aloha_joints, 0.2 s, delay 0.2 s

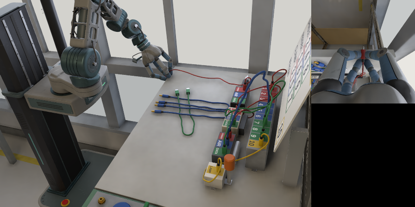R joints 20 -107 27 125 37 22 26, 422 250 871, 56 0 -83, 59 71 39, 15, tips 0 -19 157, 19 0 157, 0 15 155, -15 0 155. Torso joints 579. Base. Camera 938 -900 1634, -37 72 -59, 92 38 -12
[0.353, -1.871, 0.464, 2.178, 0.643, 0.384, 0.449, 0.09, 0.000, -0.019, 0.157, 0.019, 0.000, 0.157, 0.000, 0.015, 0.155, -0.015, 0.000, 0.155, 0.579, 0.000, 0.000, 0.000]

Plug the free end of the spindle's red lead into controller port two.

[0.357, -1.866, 0.437, 2.179, 0.631, 0.403, 0.434, 0.00, 0.000, 0.004, 0.144, -0.015, 0.000, 0.135, 0.000, -0.014, 0.136, 0.014, 0.000, 0.136, 0.579, 0.000, 0.000, 0.000]
